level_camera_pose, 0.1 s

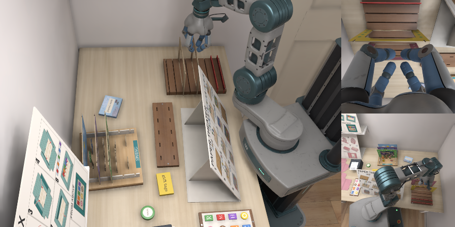R 169 1001 1079, 0 100 -1, -63 -1 -77, 22, tips 0 -21 157, 20 0 157, 0 20 157, -20 0 157. Base. Camera 2017, 6 80 59, 100 -7 0
R542750520500600499437499423022t500500500i500500500m500500500r500500500 B500500500

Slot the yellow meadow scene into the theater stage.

R546751525500600500436500423022m500501500
